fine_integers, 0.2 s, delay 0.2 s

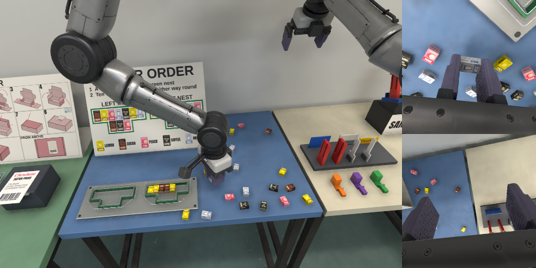R 269 -135 324, 37 0 -93, 0 -100 0, 94. L -9 174 51, 1 0 -100, 89 45 1, 25. Base. Camera -456 207 576, 78 0 -63, -6 -100 -6
26887,-13538,32353,30821,21,5981,9400,-922,17379,5062,16479,26692,52,2465,0,0,0

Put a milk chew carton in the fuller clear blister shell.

26896,-13500,32355,30820,18,5978,9400,-1002,25255,5420,20376,23850,-98,1976,1,-6,2
